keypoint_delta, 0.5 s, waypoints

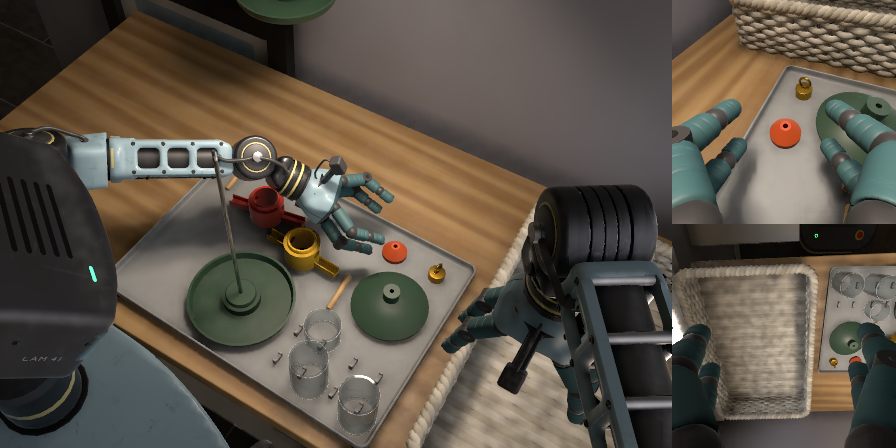R 189 621 286, 0 100 0, -84 0 54, 112, tips 19 -66 131, 19 66 131, -19 66 131, -19 -66 131. L 75 890 650, 86 47 -19, -21 0 -98, 65, tips 19 40 131, 19 -41 131, -19 -41 131, -19 41 131. Base. Camera 970, 1 81 59, 100 -1 0

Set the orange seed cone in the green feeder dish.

R501500500 L542549488503500512498500490t500493500i500508500m500508500r500492500 B500500500
